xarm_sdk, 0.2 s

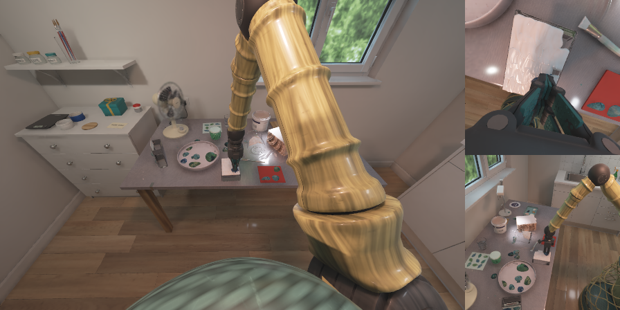R 698 -303 839, 0 1 -100, -33 -94 -1, 0. Base. Head -24 42. Camera 126 -34 1489, 68 -30 -67, -41 -91 0
arm.set_servo_cartesian([698.5, -302.9, 839.3, -179.4, 0.0, -19.3])
arm.set_gripper_position(0)
base.move(0.0, 0.0, 0.0)
head.move(-24.0, 41.9)

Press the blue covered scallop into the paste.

arm.set_servo_cartesian([698.7, -303.2, 832.0, -179.4, -0.1, -19.3])
